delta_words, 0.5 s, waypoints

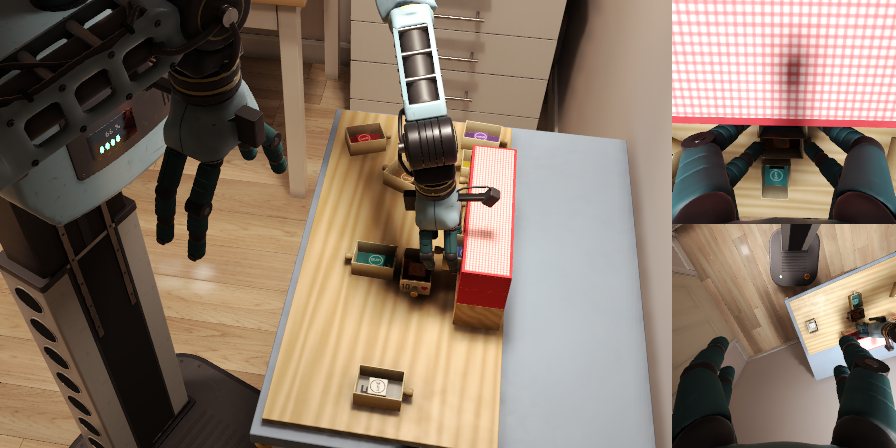R -111 561 542, 0 100 0, 53 0 85, 112, tips 19 -66 131, 19 66 131, -19 66 131, -19 -66 131. L 164 972 823, 17 98 -2, -16 1 -99, 59, tips 19 37 131, 19 -38 131, -19 -30 130, -19 31 130. Base. Camera 1873, 0 74 67, 100 1 0

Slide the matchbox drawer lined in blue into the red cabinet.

R right 0 tipaway 0 L left 21 down 1 away 6 tipaway 0 close 1t500502500i500501500m500495500r500506500 B500500500
